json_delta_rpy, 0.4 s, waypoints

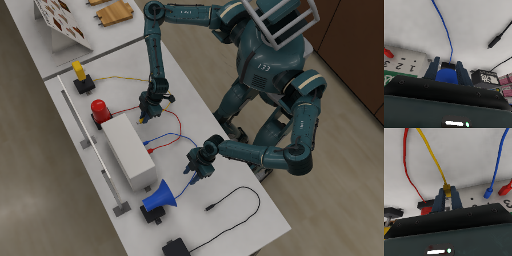R 532 -172 59, 42 -5 -91, 9 100 -1, 15. L 532 172 99, 47 -5 -88, 10 100 0, 40. Base. Camera 861 633 1557, -28 -38 -88, -82 58 1

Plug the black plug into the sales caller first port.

{"right": {"position": {"x": 26.1, "y": 13.4, "z": -1.8}, "rotation": {"roll": 0.1, "pitch": -0.2, "yaw": 0.1}, "grip": 0.00}, "left": {"position": {"x": -8.6, "y": 90.1, "z": -6.1}, "rotation": {"roll": -0.6, "pitch": -2.4, "yaw": -0.1}}}
